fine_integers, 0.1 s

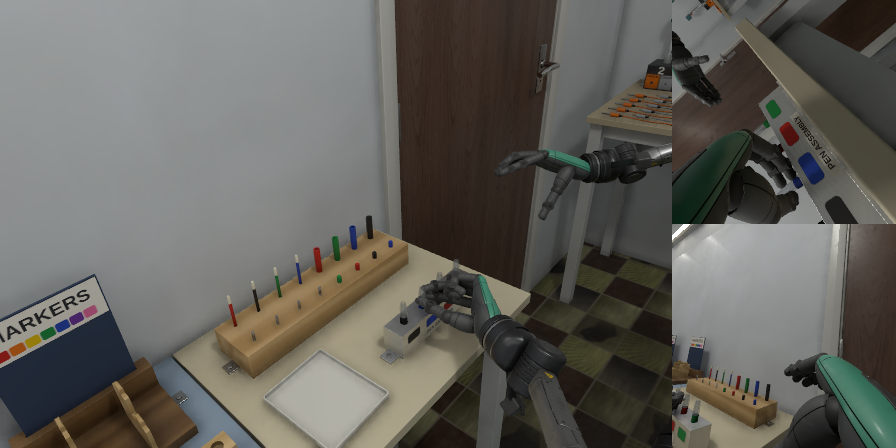R 488 -127 141, 31 79 -53, 69 19 70, 96, tips 15 -12 123, 21 106 124, 4 106 125, -13 107 122, -28 104 102. L 495 183 73, 97 24 -1, -24 97 5, 9, tips 15 -34 125, 24 -59 125, 6 -58 125, -10 -41 64, -21 -40 58. Base. Camera 114 709 610, 64 -57 -51, -70 -70 -10
48834,-12707,14111,-12531,-23327,-14646,9600,1497,-1207,12305,2110,10568,12423,398,10635,12531,-1251,10672,12161,-2812,10438,10221,49451,18321,7311,-1519,15814,2289,940,1489,-3407,12454,2374,-5892,12534,621,-5802,12532,-961,-4063,6382,-2092,-3956,5785,0,0,0

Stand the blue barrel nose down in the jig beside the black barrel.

48837,-12697,14109,-12530,-23328,-14647,9600,1492,-1200,12307,2112,10562,12425,393,10631,12533,-1256,10666,12164,-2815,10434,10224,49461,18322,7278,-1517,15810,2291,991,1489,-3307,12454,2374,-5992,12534,621,-5902,12532,-966,-4070,6357,-2092,-3956,5885,-8,-1,2
